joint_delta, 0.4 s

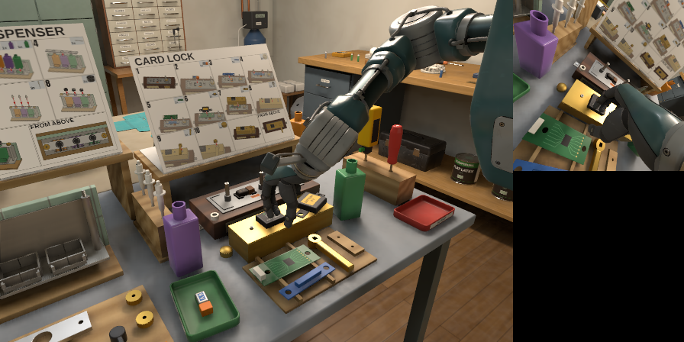R joints 85 4 -116 109 40 -81 116, 424 130 890, -1 0 -100, 100 5 -1, 33, tips 15 23 125, 23 70 126, 6 71 125, -10 40 66, -21 39 59. Torso joints 755. Camera -85 472 1288, 78 -44 -44, -50 -87 -1

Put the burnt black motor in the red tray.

R529529510366546625369501t500500500i500500500m500500500r500500500l500500500 T499
